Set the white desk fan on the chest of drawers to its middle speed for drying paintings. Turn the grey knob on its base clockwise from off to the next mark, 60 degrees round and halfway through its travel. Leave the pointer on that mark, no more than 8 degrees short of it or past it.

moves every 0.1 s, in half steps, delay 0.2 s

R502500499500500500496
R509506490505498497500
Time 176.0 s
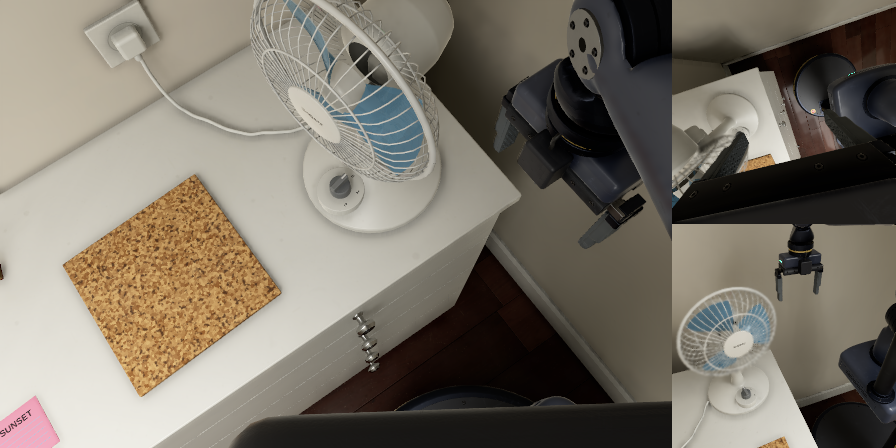C569 R540631304500600499556499417110e560562222

R518516478510492494494
R518528467516486492500
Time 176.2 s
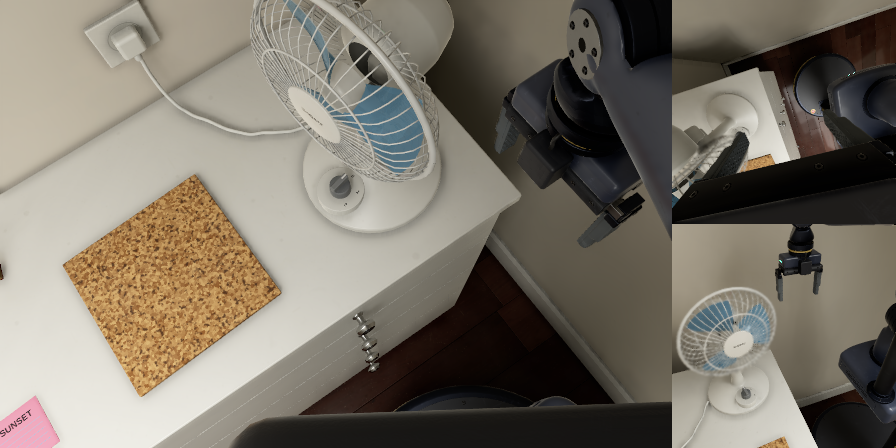C569 R540631304501600500556499417106e560562222

R514540466519484488496
R504548468522480485500
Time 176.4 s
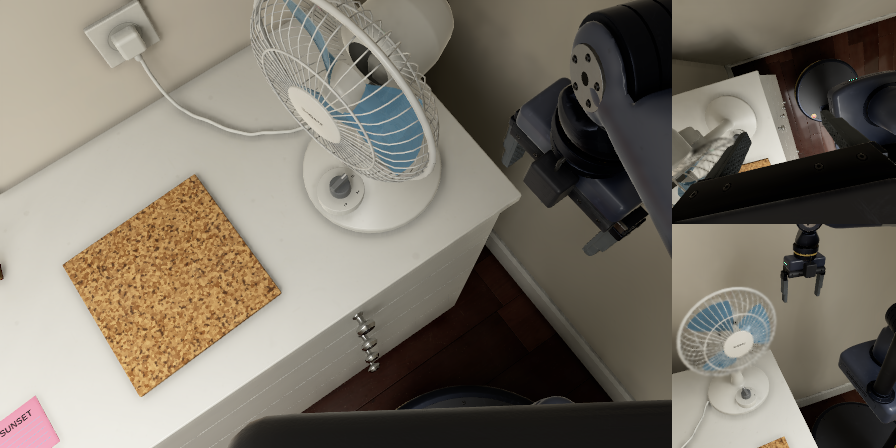C569 R542633301503600504559502420101e561562218

R494554474524476485495
R485556478524476487500
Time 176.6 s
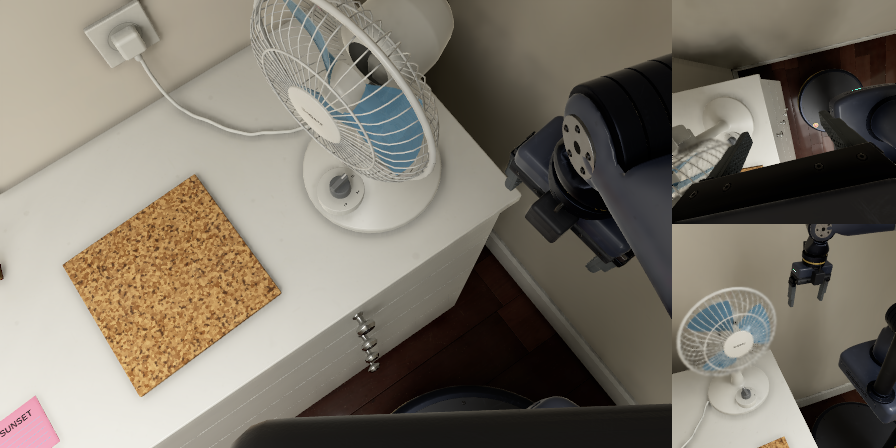C569 R543638298508599513565505424097e562562212

R477556484522476487496
R469556491522476487500
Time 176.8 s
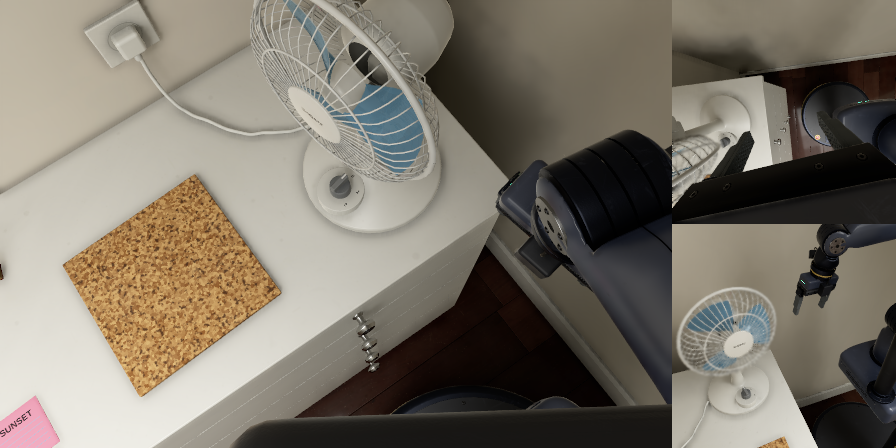C569 R542644295511597523572508431092e564562207

R466554496524474487496
R463548501523474489500
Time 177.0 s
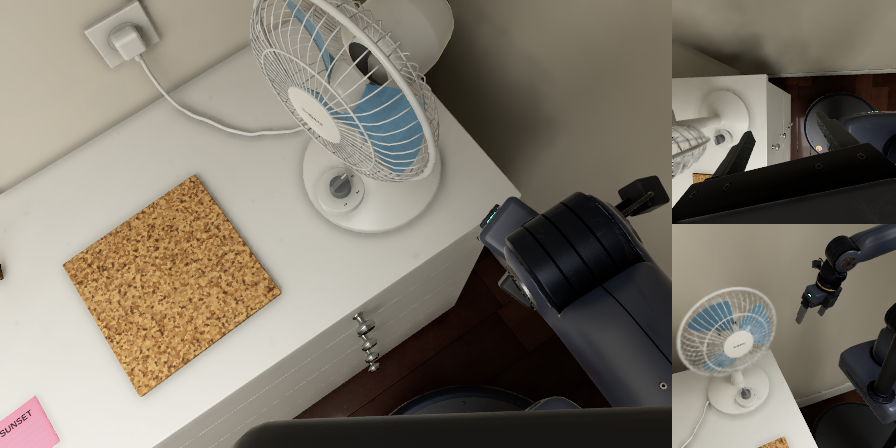C569 R539651293514594532579509439088e566562205

R460544505521474489496
R454544510521474489500
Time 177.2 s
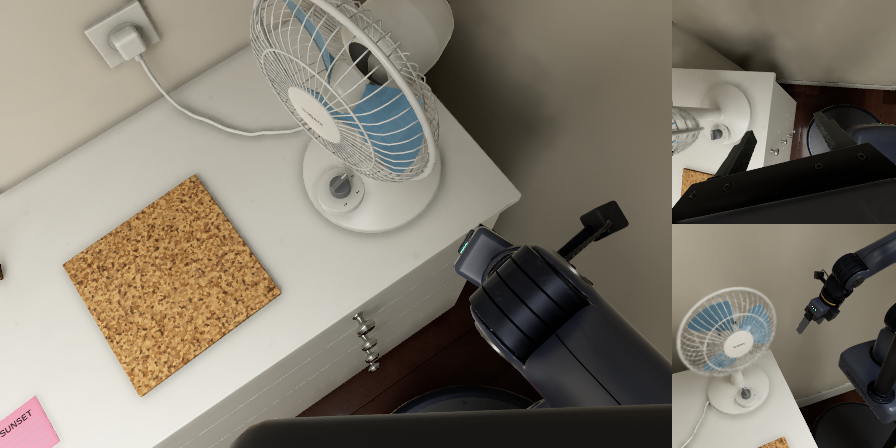C569 R535657293515590542585510448084e566562206

R449542514521472491495
R446538520521472491500
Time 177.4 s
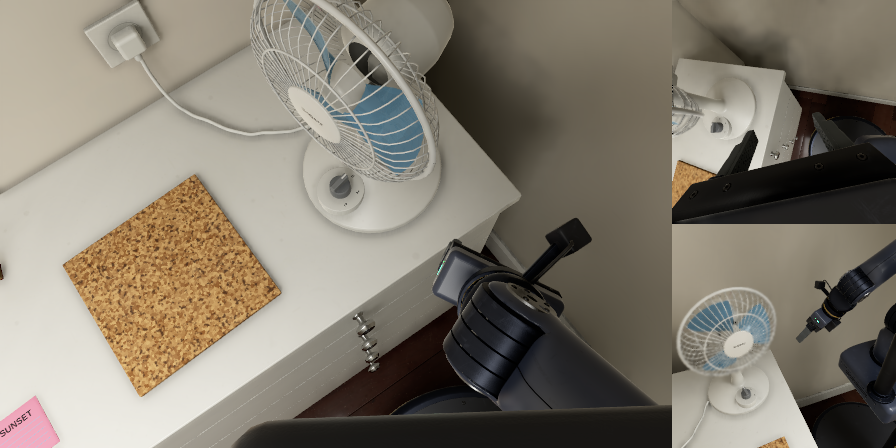C569 R530662294514585550590510458080e565562209

R445538524521472491496
R444538528520472493500
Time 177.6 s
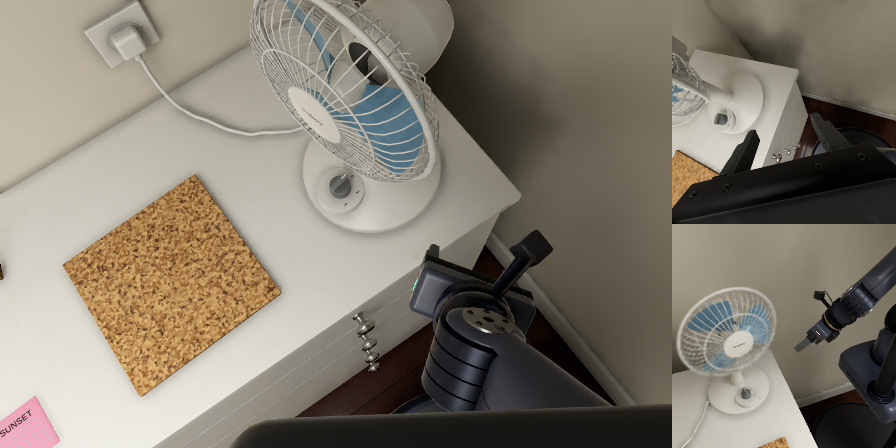C569 R524666296512580558594509468075e561562214

R440536535520470493496
R436536542518468492500
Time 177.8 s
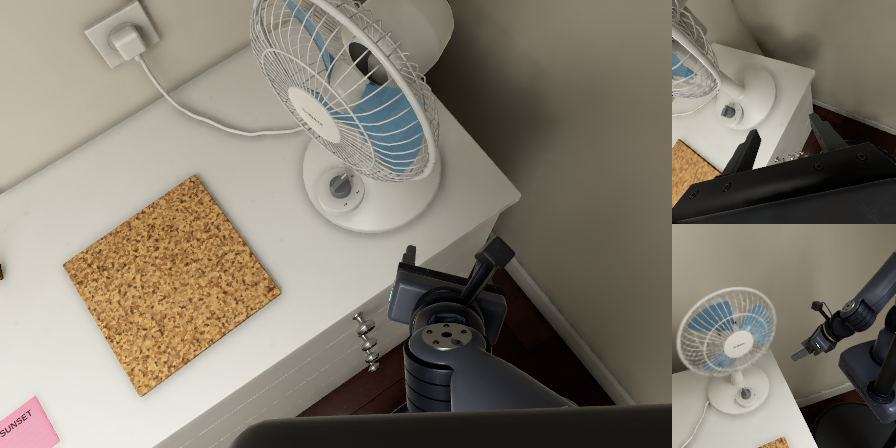C569 R518671299508575565597508479071e555562220

R434536550518468492496
R440534551518472494500
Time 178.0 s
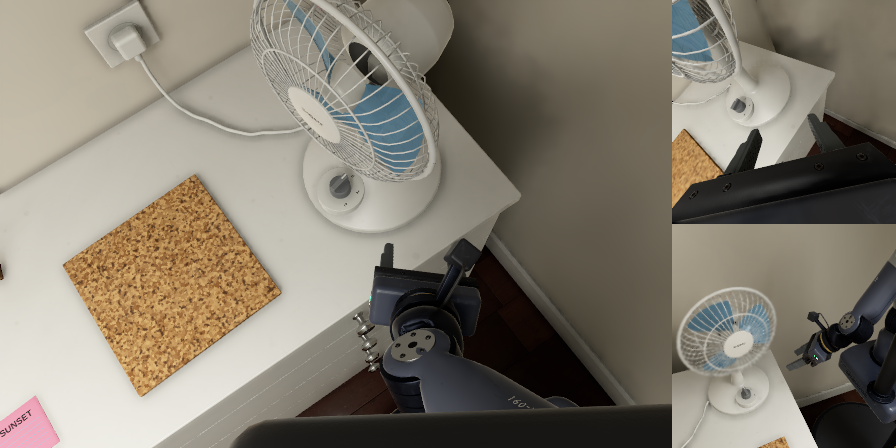C569 R511675303502570571599506491067e548564226

R449526547517476498500
R459520542515478499500
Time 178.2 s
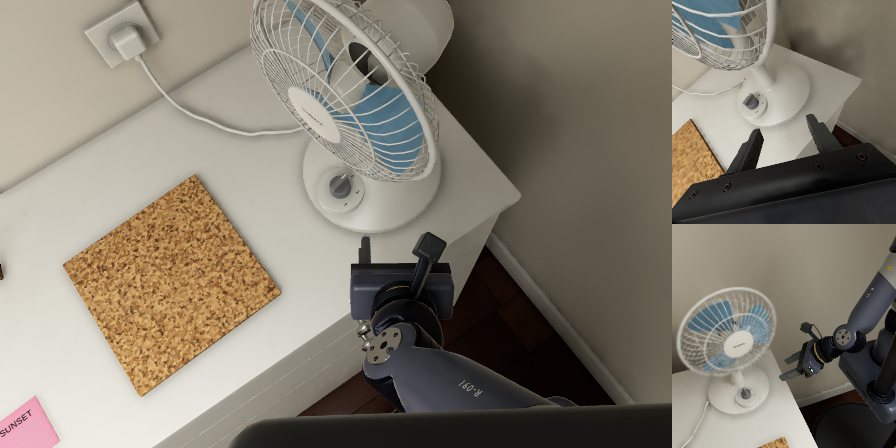C569 R503679308496566575600503503063e540567233

R469514536513482499500
R479508528509488498500
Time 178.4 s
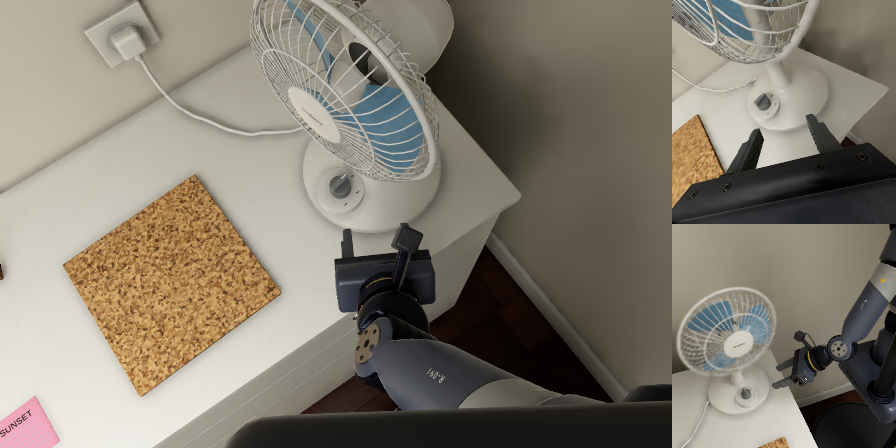C569 R498682313489562578599502512063e534570239

R488502516504492499500
R496500509
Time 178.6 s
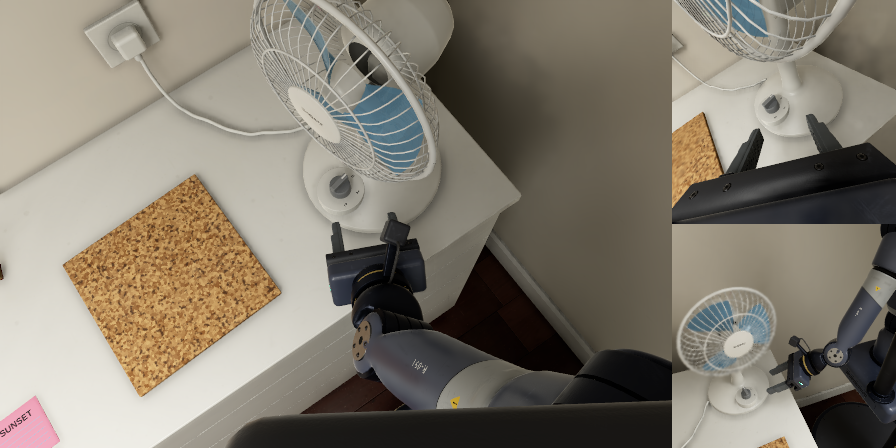C569 R494684317485559579598501518063e530573243

R499500504502498500500
hold
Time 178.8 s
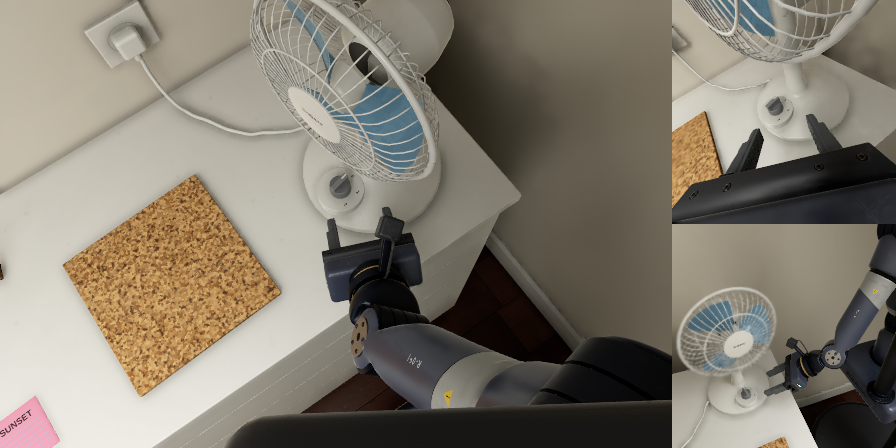C569 R493685318483558580598500521063e529574245

R502498499
hold
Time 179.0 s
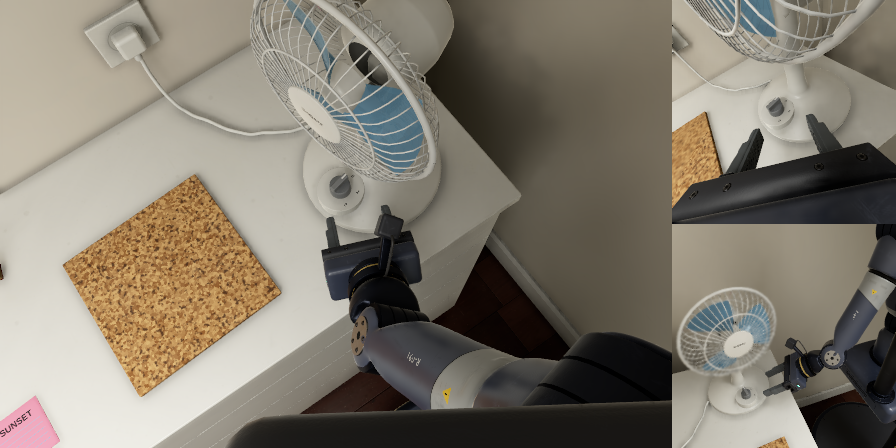C569 R493685318483558580598500521063e529574246

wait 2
R502498499
hold
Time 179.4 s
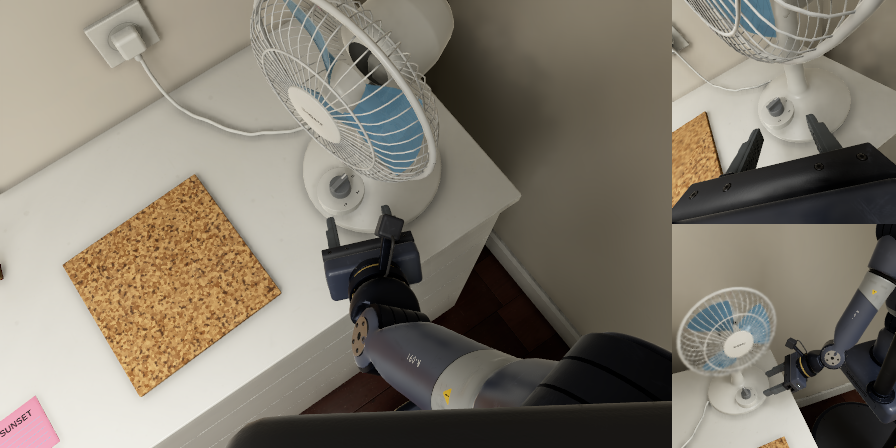C569 R493685318483557580598500521063e529574246

R502498499
R502498499
hold
R500500502
R491508519500504500500
R484514533500506500494
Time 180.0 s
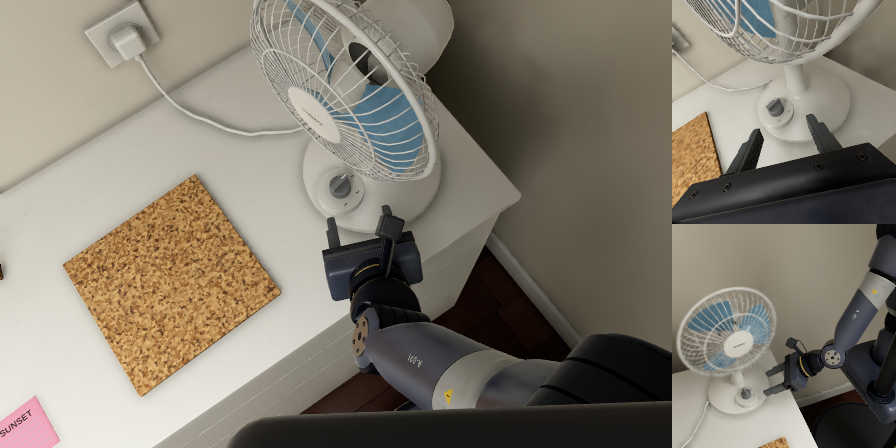C569 R493684318483558580598500521063e529574245

R479518542500506500500
R479520544500508500493
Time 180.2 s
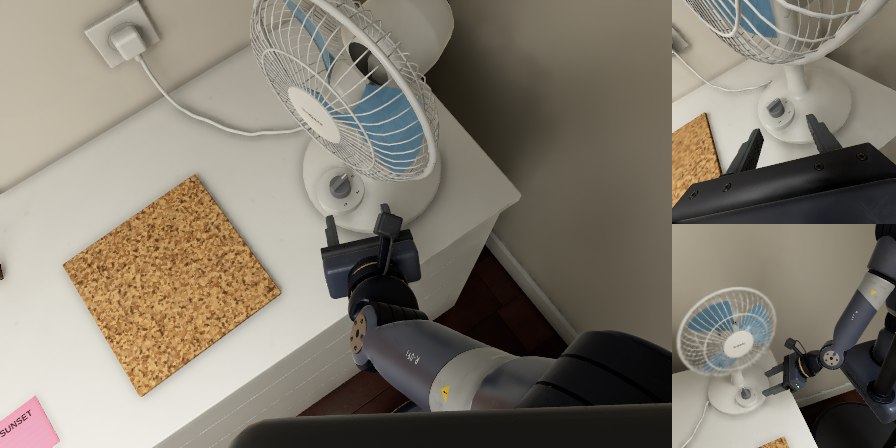C569 R492685320484558580598500520063e528575247

R484518541500508500500
R488514534502506500497
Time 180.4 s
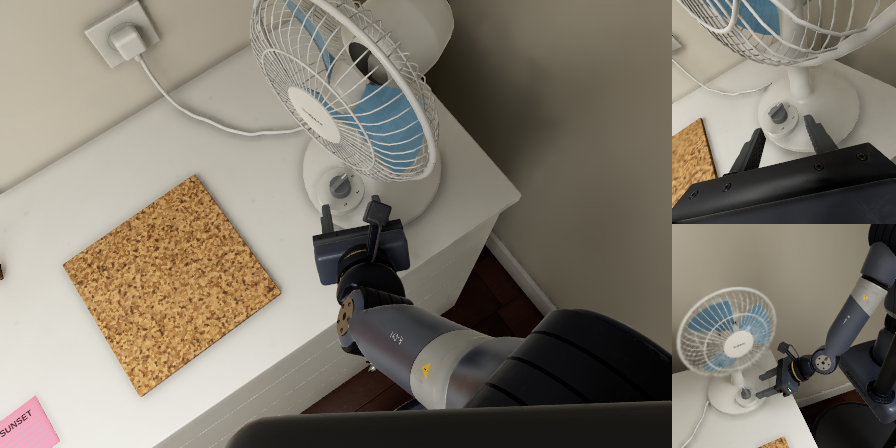C569 R490687325485558580598500518057e525578250

R494510523502504500500
R498506516500502500500
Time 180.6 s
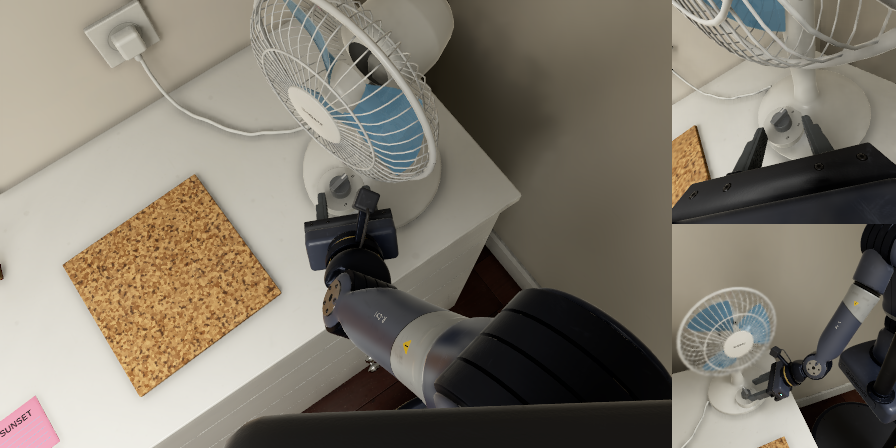C569 R487690330488558581599500514051e523581253

R500502510
R501502506
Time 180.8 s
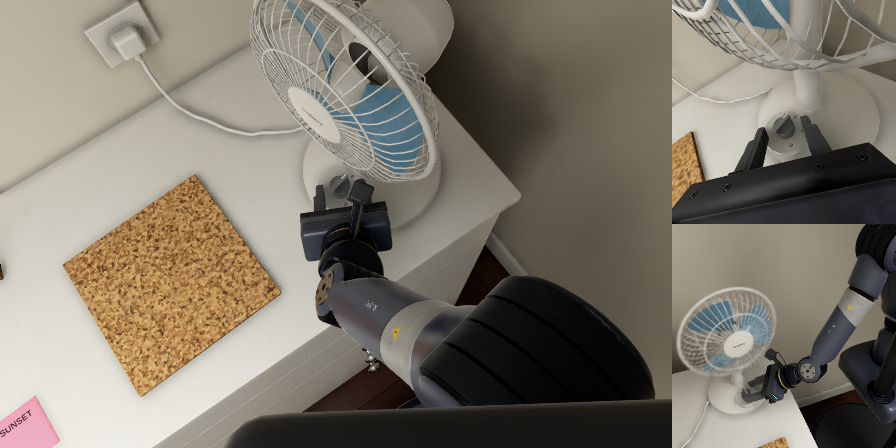C569 R487691333490557581599500513048e521583255

hold
hold
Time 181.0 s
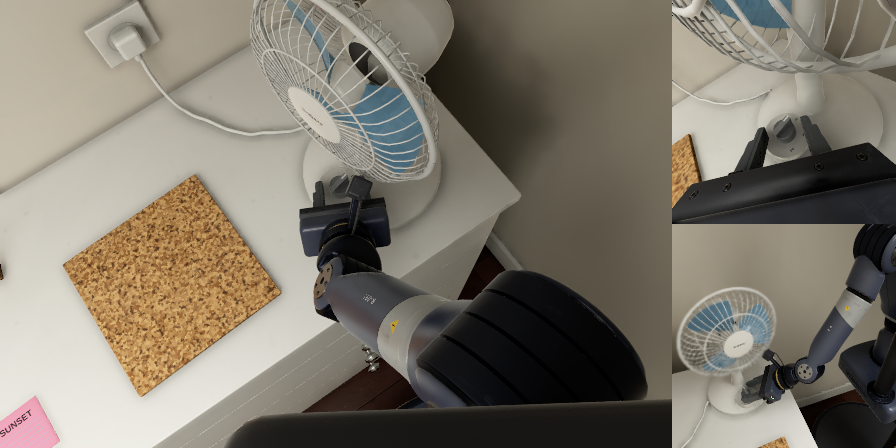C569 R486692334490557581599500513048e521584256

R502498499500500500477
hold
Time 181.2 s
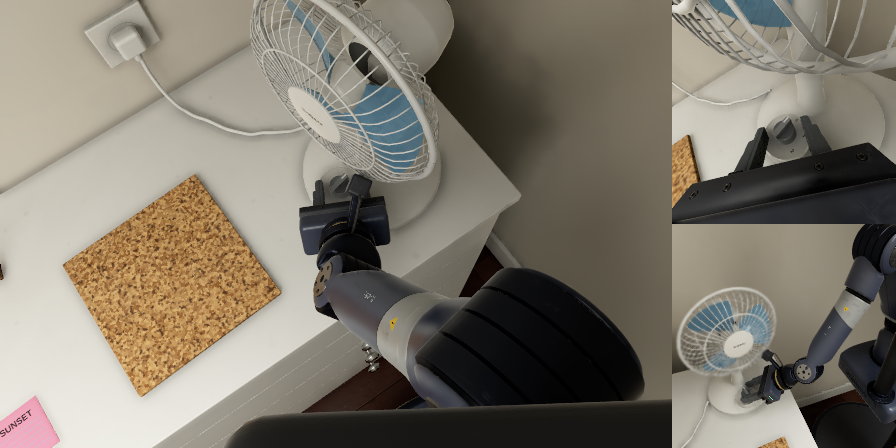C569 R486692334490557581599500513048e521584256

hold
hold
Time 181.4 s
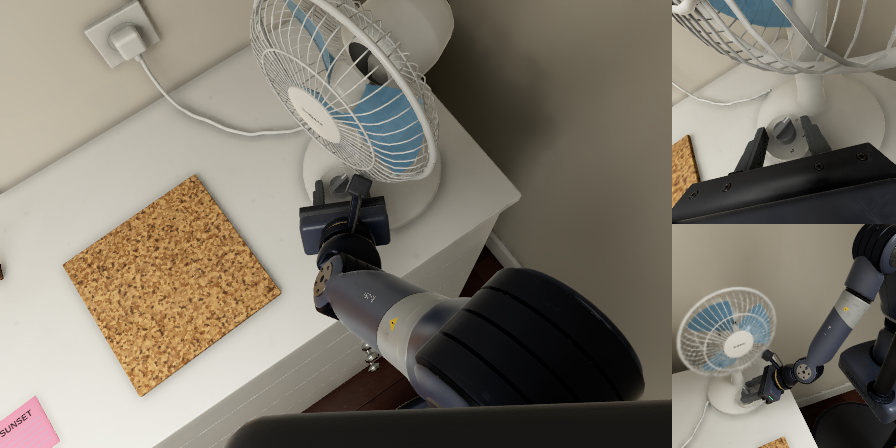C569 R486692334490557581599500513047e521584256

hold
hold
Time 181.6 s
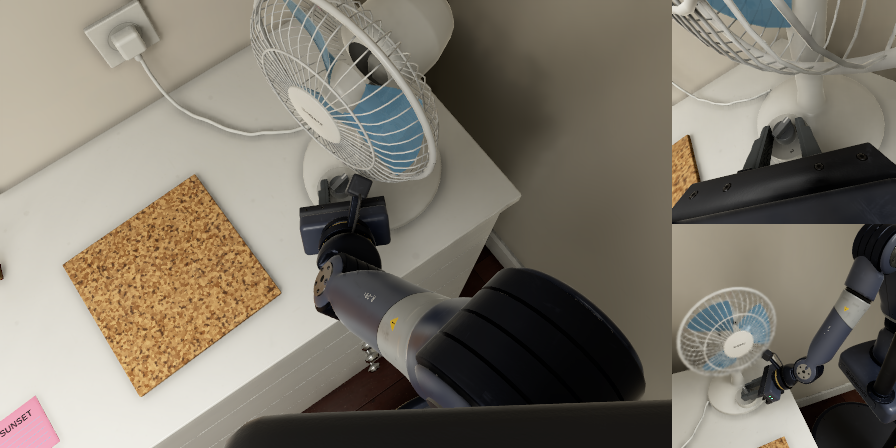C569 R486692334490558581599500513030e521584256

R502498499500500500494
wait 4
R504498501500508500500
R504498501500516502500
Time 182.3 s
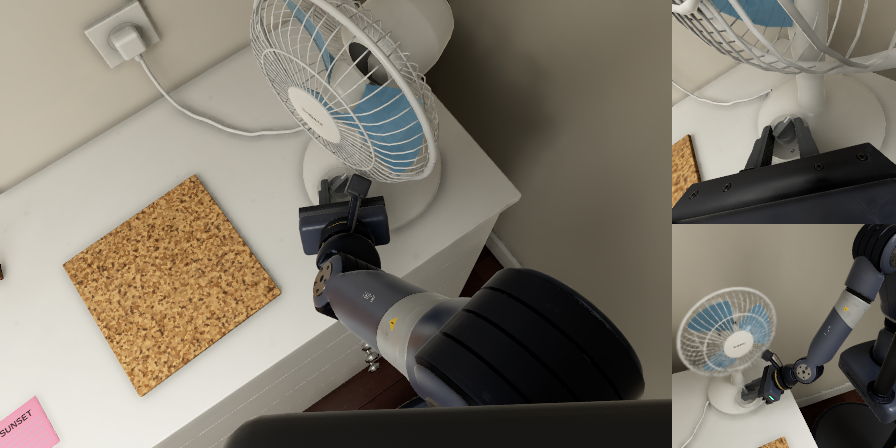C569 R486692334490558581599500513030e521584256

R504498501498524501500
R504498501498530501500
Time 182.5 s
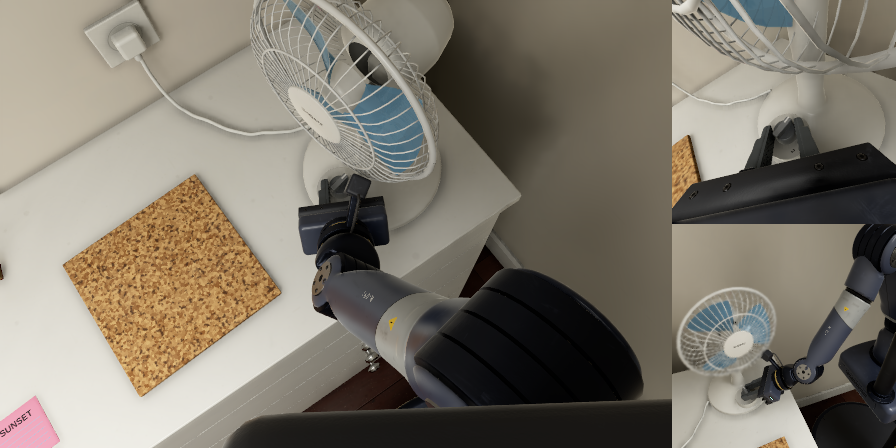C569 R486692334492558581599500511030e520584256

R504498501498534501500
R504498501498534501500
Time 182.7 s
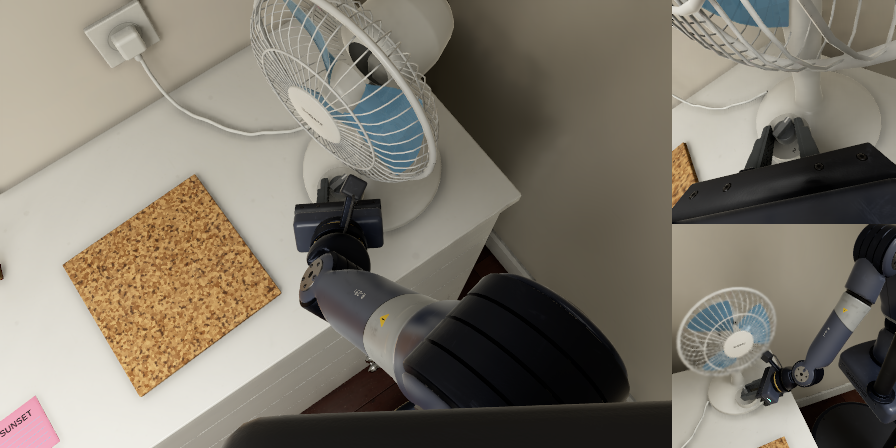C569 R486692334498559581600500502030e519585256

R504498501498534501500
R504498501498536501500
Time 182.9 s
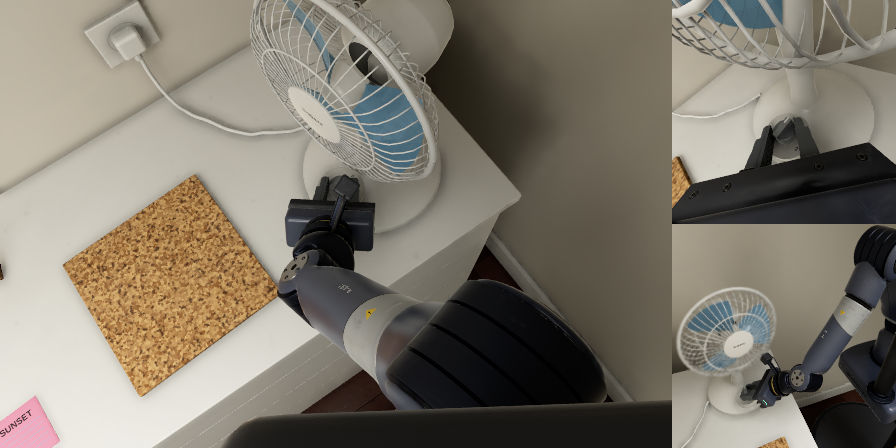C569 R486692334509560580599500489030e516586255

R504498499498536501500
R506498499498534501500
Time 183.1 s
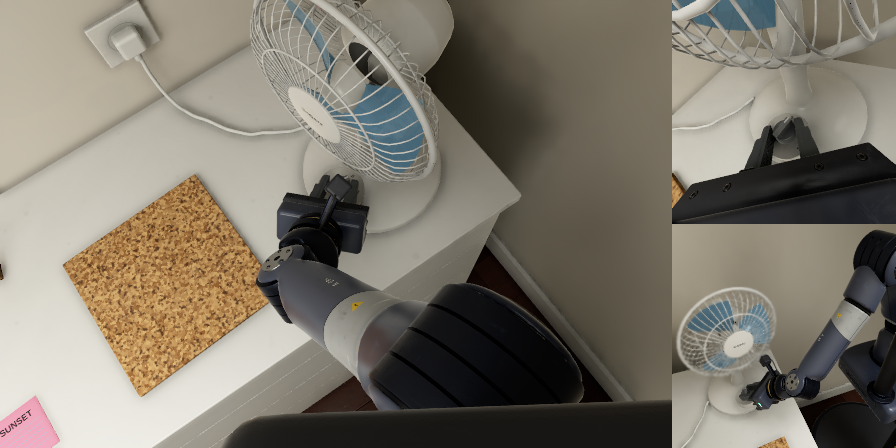C569 R486692334519561577597500476030e514588255

R506498499498534501500
R506498499498536501500
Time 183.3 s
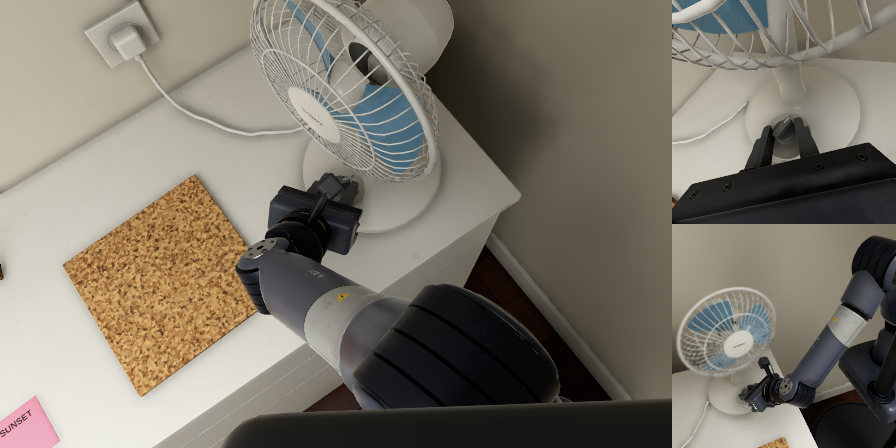C569 R487692334529562573593500463030e511590256

R506498499498536501500
R506498499498536501500
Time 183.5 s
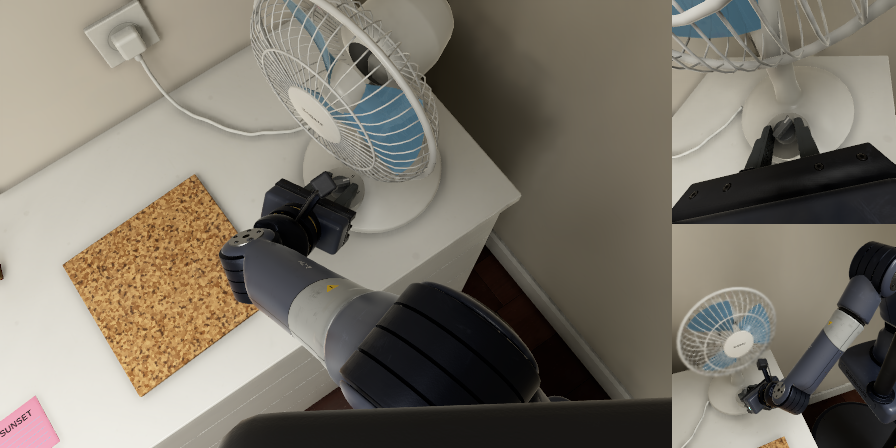C569 R487692334538563568587500451030e509592257

R504500499498532501500
R504500499498530501500
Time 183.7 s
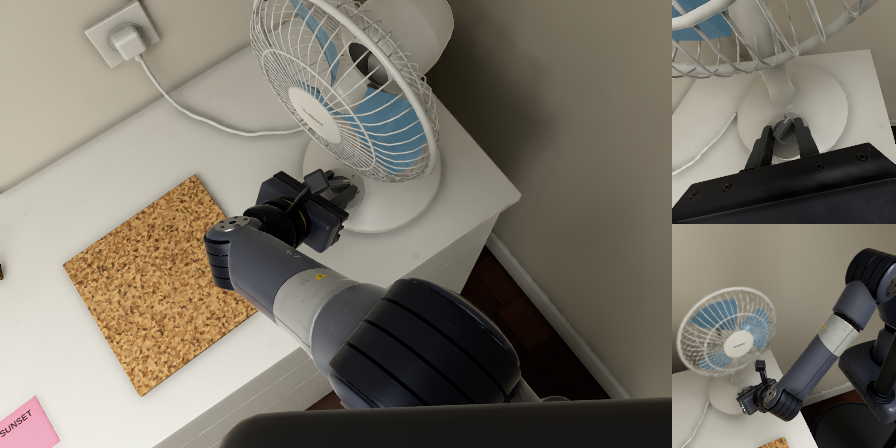C569 R487692334546564561580500439030e507595258

R504500499500526502500
R504500499500520502500
